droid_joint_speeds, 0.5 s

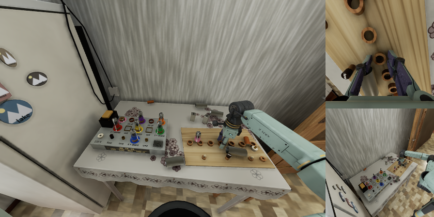R joints 70 96 -90 103 -85 89 -54, 702 -162 28, 0 0 -100, 100 -7 0, 41. Torso joints 572. Base. Head 20 38. Camera 237 30 564, 74 27 -62, 34 -94 0

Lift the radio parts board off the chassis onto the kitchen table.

[0.00, 0.07, 0.08, -0.02, 0.09, 0.07, -0.01, 0.66, 0.000, 0.000, 0.000, 0.000, 0.00, 0.00]
